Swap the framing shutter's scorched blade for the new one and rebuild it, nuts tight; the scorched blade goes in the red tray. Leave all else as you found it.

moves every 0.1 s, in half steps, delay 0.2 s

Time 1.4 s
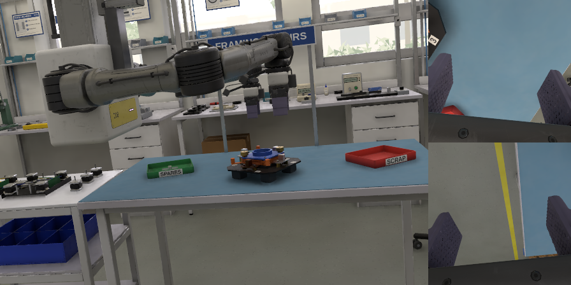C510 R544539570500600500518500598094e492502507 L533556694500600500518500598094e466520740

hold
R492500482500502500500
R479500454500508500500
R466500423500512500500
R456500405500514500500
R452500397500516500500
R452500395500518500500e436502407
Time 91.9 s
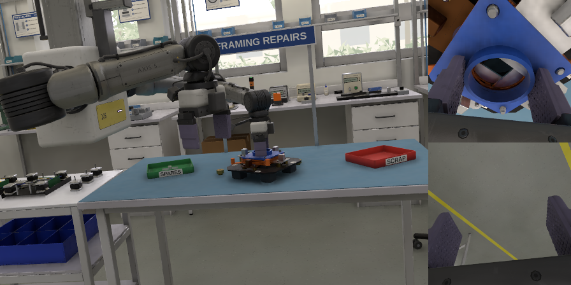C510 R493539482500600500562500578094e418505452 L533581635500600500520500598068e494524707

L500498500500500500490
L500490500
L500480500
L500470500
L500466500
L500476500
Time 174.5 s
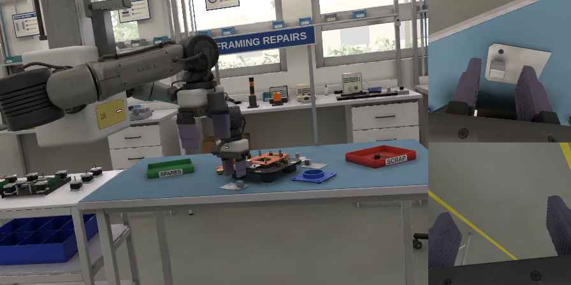C510 R493539483500600500562500578094e418505452 L507589600500600500426500567039e500541682

L504534508
L502522504
L502512500
hold
hold
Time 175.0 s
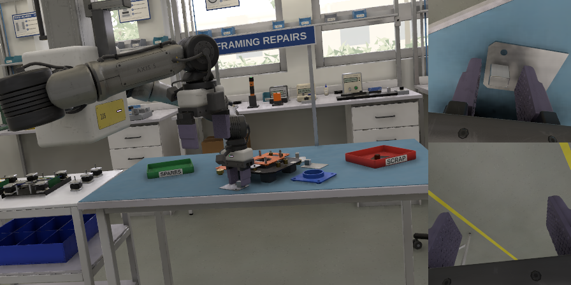C510 R493539483500600500562500578094e418505452 L510598603500600500426500567039e498544684

L498500500500498500461
hold
hold
hold
hold
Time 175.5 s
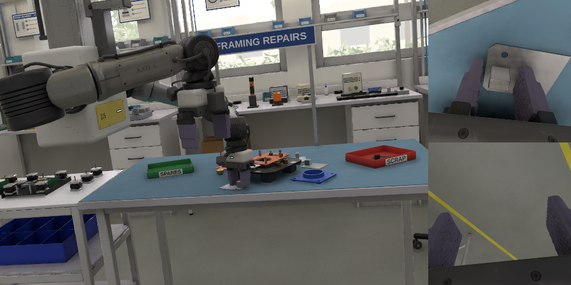C510 R493539483500600500562500578094e418505452 L510598603500600500425500566031e498544684

hold
L500498500
L500490500
L502482500
L502474500
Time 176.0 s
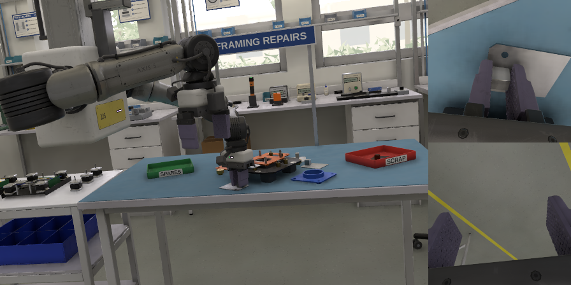C510 R493539483500600500562500578094e418505452 L510598603500600500425500566019e498544684

L500472500
L500482500
L500494500
hold
hold
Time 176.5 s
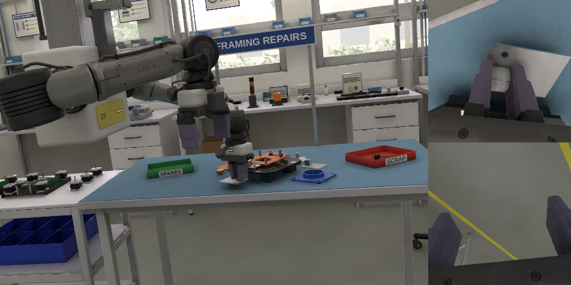C510 R493539483500600500562500578094e418505452 L510593603500600500425500566019e499542684

L506470502
L514442508
L538424519
L557426529e512450520
L575438540e507452524
L587452544e504462522
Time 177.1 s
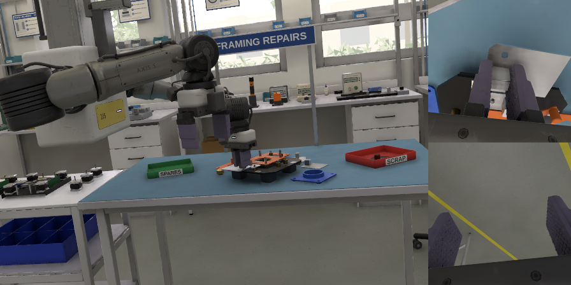C510 R493539483500600500562500578094e418505452 L515581606500600500425500566019e500537686

L593468548e502472516
L595480548e502476512
L591498546
L581514542
L551526525
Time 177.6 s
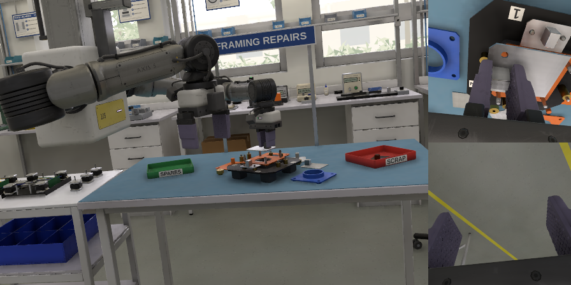C510 R493539483500600500562500578094e418505452 L538571618499600500425500566019e501527690

L522530510
L504522502
hold
hold
hold
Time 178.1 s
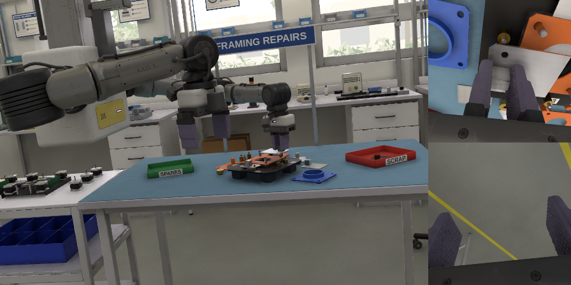C510 R492539483500600500562500578094e418505452 L548577622500600500425500566019e501528690

L498504498
L498506498
L498514498
L500522498
L500526500
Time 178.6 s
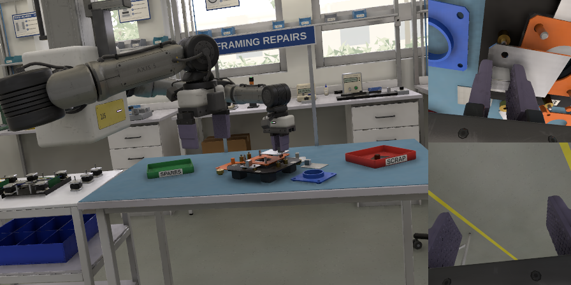C510 R493539483500600500562500578094e418505452 L548577622500600500425500566019e501529690

L500524500
L500520500
L500516500
L500510500
hold
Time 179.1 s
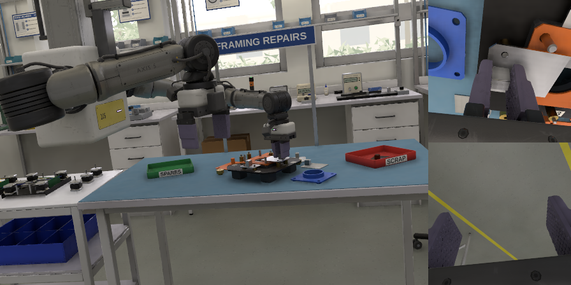C510 R493539483500600500562500578094e418505452 L547584622500600500425500566019e501532689

hold
L500502500500500500514
hold
hold
hold
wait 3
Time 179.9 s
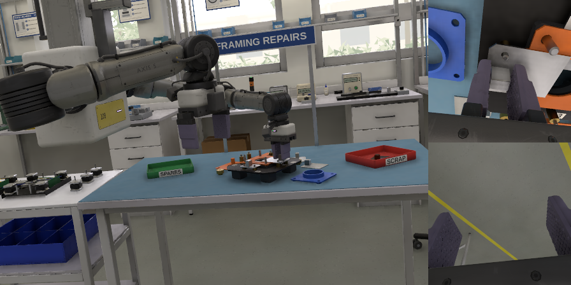C510 R493539483500600500562500578094e418505452 L548584622500600500425500566026e501532689

hold
L500484502500502500500
L500454506
L497444532500510500500e497466532
L494464572500522500500e481470564
L490490606500530500500
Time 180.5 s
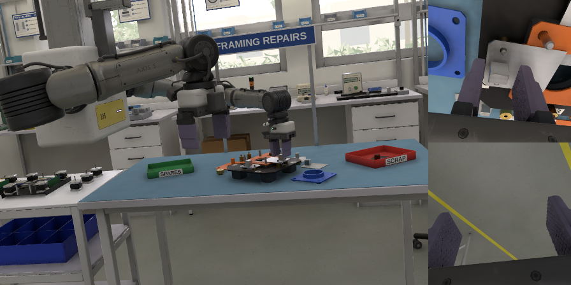C510 R492539483500600500562500578094e418505452 L547580622500600500426500567033e501530690

L490506616500532500500
L490514614500532500500
L490518612500534500500
L490522610500534500500
L492530610500532500500e453488561
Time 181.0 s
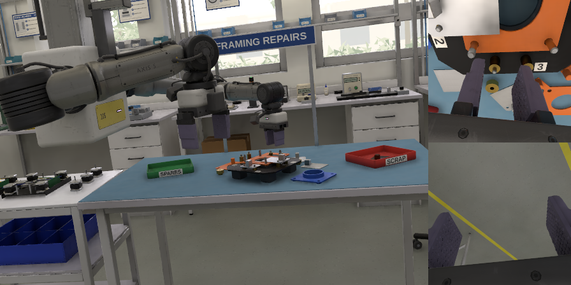C510 R493539483500600500562500578094e418505452 L545577647500600500444500583033e492526709

L492534592500526500500e463490545
L495536562502518500500e473502527
L497530532502510500500
L500516510500504500500
hold
